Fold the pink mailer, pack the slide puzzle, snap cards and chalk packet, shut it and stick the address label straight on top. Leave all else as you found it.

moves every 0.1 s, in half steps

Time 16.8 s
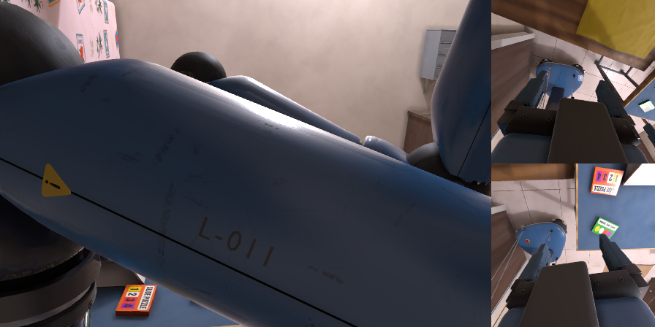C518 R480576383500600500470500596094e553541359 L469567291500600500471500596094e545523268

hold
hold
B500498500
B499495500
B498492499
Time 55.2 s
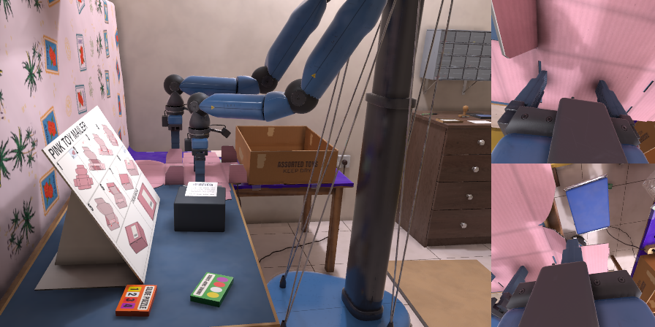C518 R437606613500600501484499599000e515542625 L463615566500600500484500599093e537543540

R502488462
R504494450
R507502438
R506508434
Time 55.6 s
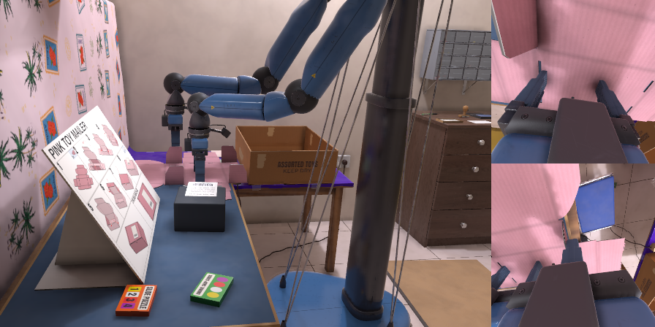C518 R439604601500600500484499599000e515542622 L463615566500600500484500599093e537543540

R504518442
R504528452
R502536462
R500540471
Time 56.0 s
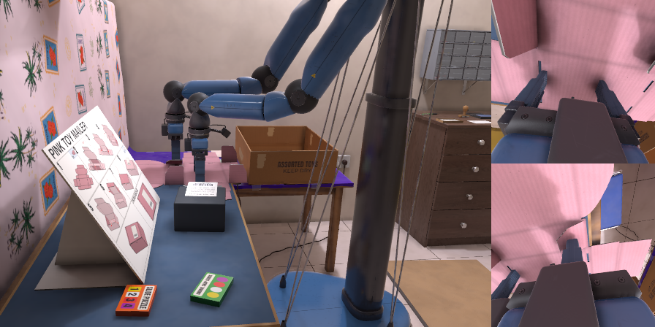C518 R440610591500600501484499599000e515541617 L463615566500600500484500599093e537543540

R499532484
R497516497
R494478519
R489444541
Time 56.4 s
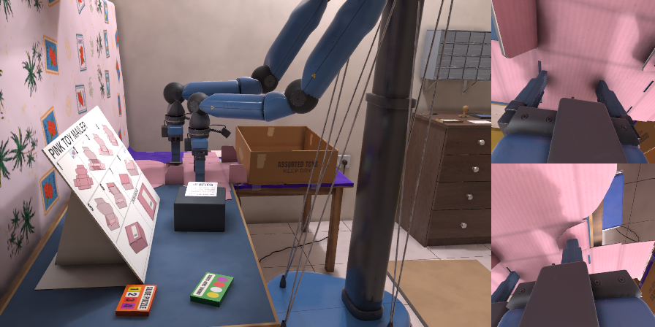C518 R440609593500600500484500599000e515541617 L463615566500600500484500599093e537543540

R489432545
R492434537500496500540
R518458530498470498540
R545486528498444498540
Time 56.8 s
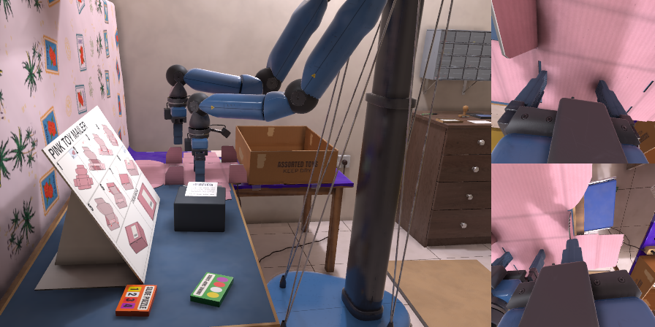C518 R441597600500600499474501597000e518543621 L463615566500600500484500599093e537543540

R560498525498434500540
R563498520500432500540
R565498514500432498540
R566500508500432498540
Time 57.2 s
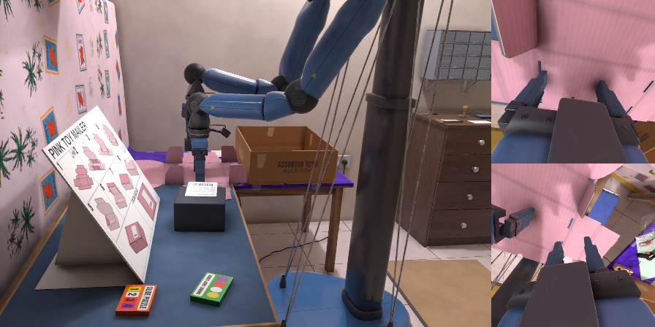C518 R457596605500600498425501567048e531549625 L463615566500600500484500599093e537543540

R568502506502432500540
R568502506502432500529
R566500508502432500500
R566502508502432498500
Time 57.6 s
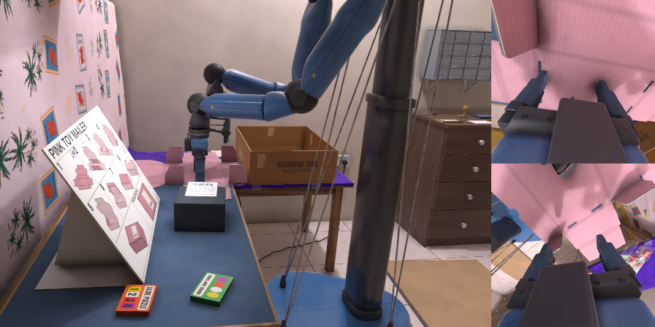C518 R473595607499600500402499520084e546553629 L463615566500600500484500599093e537543540

R566506506500432498500
R558510504500438498500
R534508503500462498500
hold
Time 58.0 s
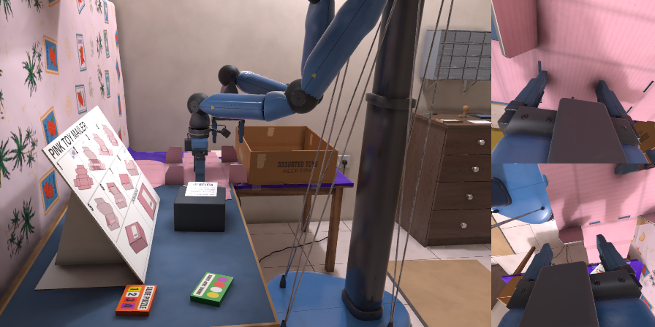C518 R484596608500600500401500483084e558554632 L463615566499600500484500599093e537543540

hold
hold
R496530499 L500526498
R497556497 L500530498
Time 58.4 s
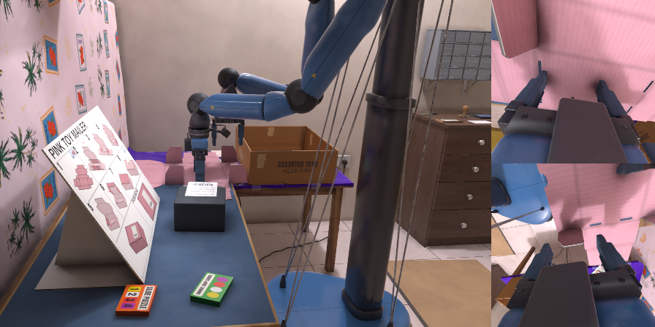C518 R484601608500600500401500484084e558554632 L463615566499600500484500599093e537543540

R494564499500500500500 L500532498
R488558499
R482534498
R478508497
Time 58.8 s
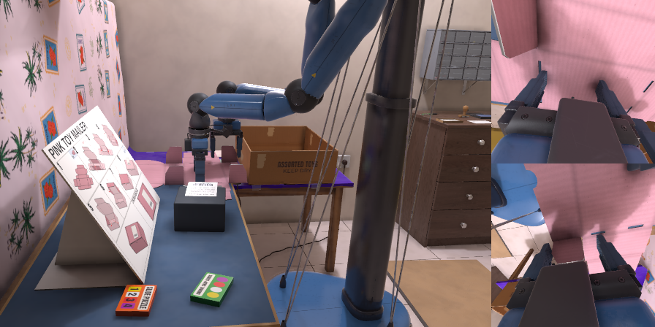C518 R482610607500600500401500484084e558554632 L463615566499600500484500599093e536543540

R480494498
R478486497
R474482497
R470480496
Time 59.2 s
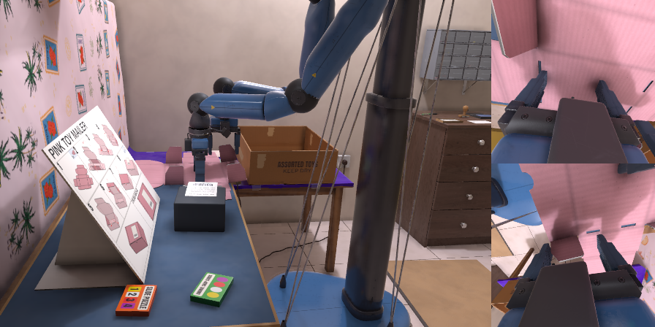C518 R480606607501600500401501484086e555554631 L463615566499600500484500599093e536543540

R466480497
R462480496
R458482495
R455484492
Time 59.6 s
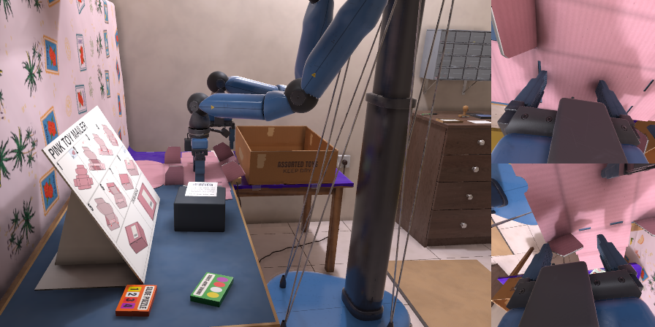C518 R475601606502600500401502484086e550553629 L462615566499600500483500599093e536543540

R449488491
R450492494
R486492499
R528488502499500504500
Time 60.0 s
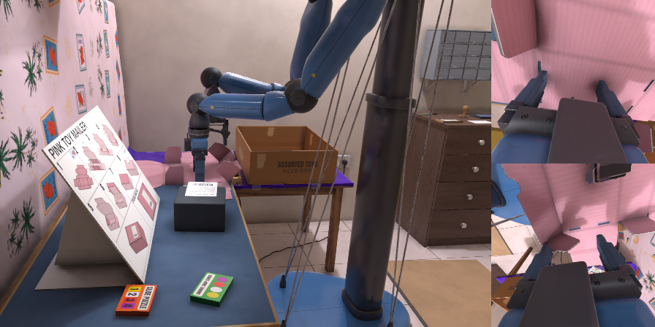C518 R471598605501600500401501484084e544553628 L462615566499600500483500599093e536543540

R555494493498500508500
R564510479499500512500
R553530472499500516500
R536544475497500516500
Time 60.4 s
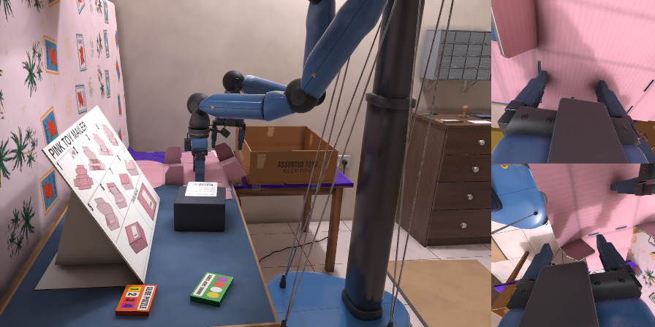C518 R483600602492600499402492484084e560554633 L462615566499600500483500599093e536543540

R515554485498500512500
R496554491498500510500
R481532494
R472508496
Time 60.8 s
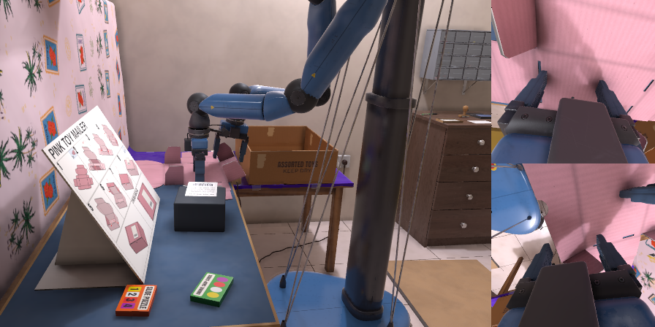C518 R484610599484599498403484484084e565554635 L462615566499600500483500599093e536543540

R470490496
R474480497500500498476
R478480497500500490500
R480486498502500482460
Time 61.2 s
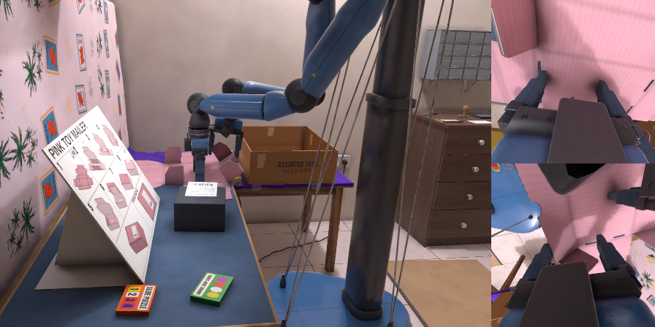C518 R481606599488599498402487484085e560554633 L462615566499600500483500599093e536543540

R486492499502500480460
R484494499503500484460
R486500499502500492460
R488504499500502498460
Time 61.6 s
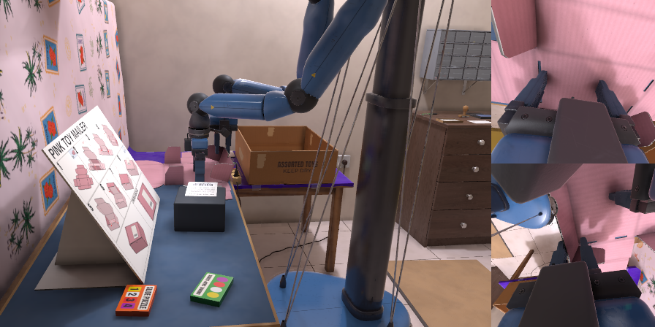C518 R480604598500600500401500483028e552554629 L462615566499600500483500599093e536543540

R490506500500502500472
hold
L503532497
R498506500
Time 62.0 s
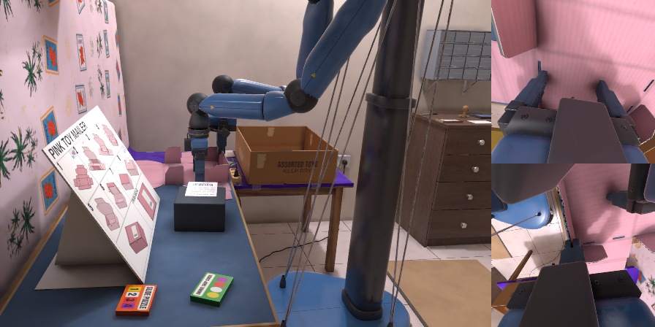C518 R479604598499600500401499483003e552554629 L462615566499600500483500599093e536543540

R498516500
R498528502
R500530502
R500530502
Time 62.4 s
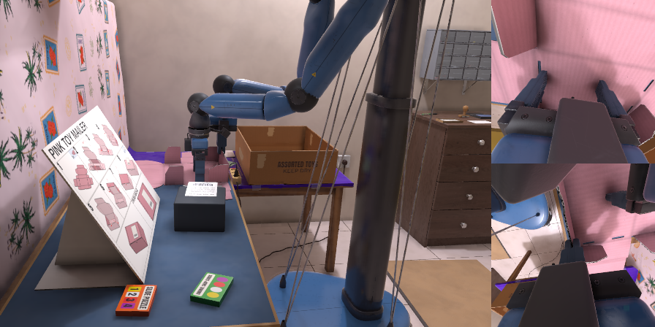C518 R479604598497600499402497483003e552554629 L462615566499600500483500599093e536543540

hold
hold
L505498478500522500477
L504466460498544502500
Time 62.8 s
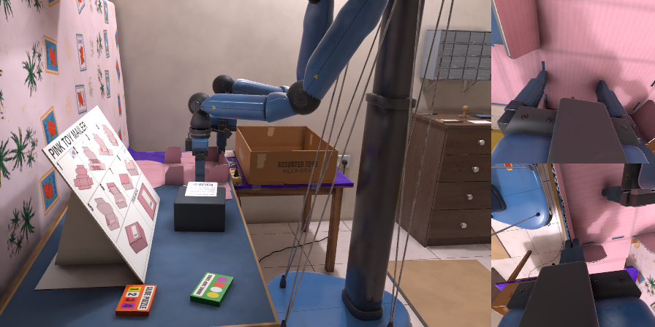C518 R479604598498600499402498483003e552554629 L464613563499600500494500600094e538544539

L490444451497560504500
L484448448497568503500
L477456452496570501500
L470464459496570499500
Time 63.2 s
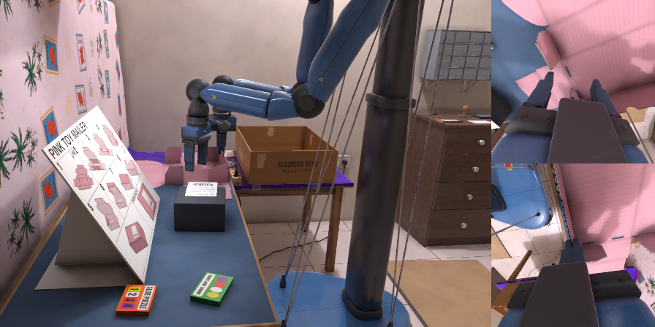C518 R479604598498600499402498483003e552554629 L461602553496600499544503590070e540546535

L462472467496572499500
L458478475497572497500
L457484481497570495500
L456488485499570496500
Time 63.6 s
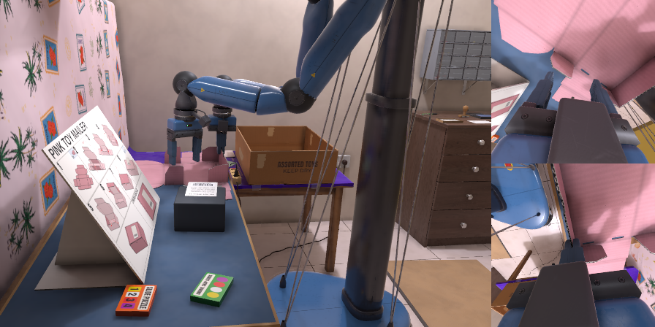C518 R479604598498600499402498483003e552554629 L452597547497600499585503553070e533542534

L457498489501570496500
L460510494501564496500
L474536497501538496500
L488558499500512498500
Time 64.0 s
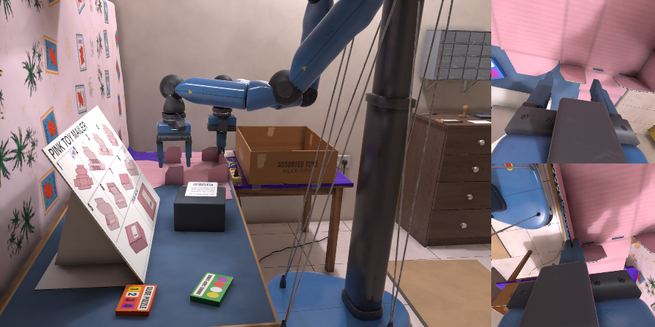C518 R479604598498600500402498483003e552554629 L446602546500600500598499519070e525537534

L498564500500502500500
L504554501
L510532502
L513508505
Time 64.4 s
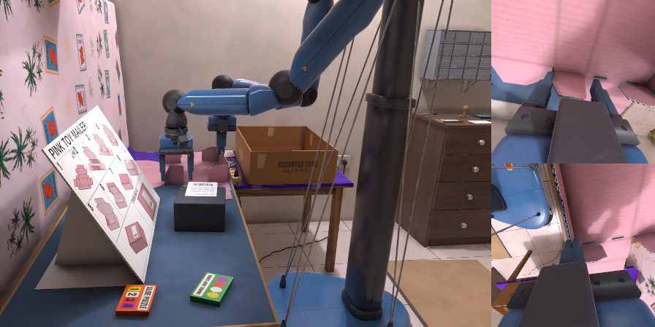C518 R478604598498600500402498483003e552554629 L448610546500600500598500518071e525537534

L515494505
L522490505
L522488503
L524488503
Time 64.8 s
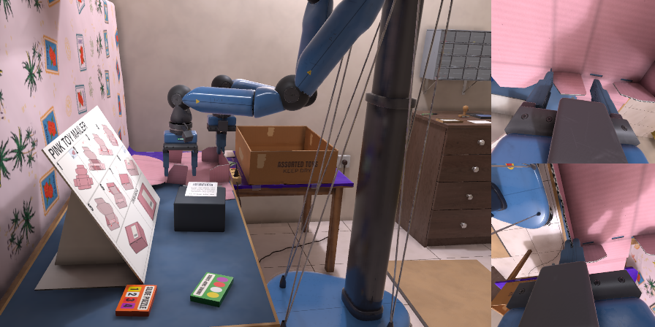C518 R478604598499600500402499481003e552554629 L451606546498600500598502518072e530540534

L525488505
L529488506
L531488507
L536488505
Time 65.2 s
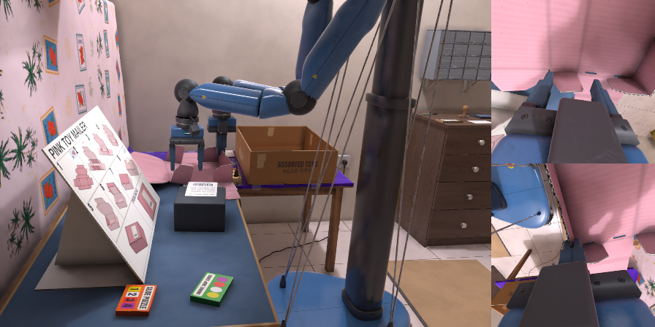C518 R479605598499600500402499481003e552554629 L456602548499600500598501518070e535543533

L540490506
L535492507
L535498507
L533502507
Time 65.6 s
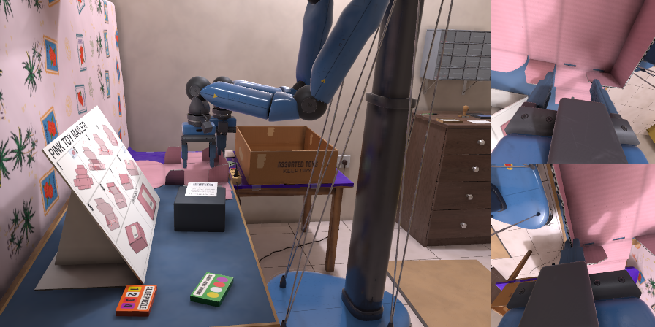C518 R479605598499600500402499482003e552554629 L465601549500600500598500518070e542547533

L529504506
L525506505500500500507
L525512505
L522516505
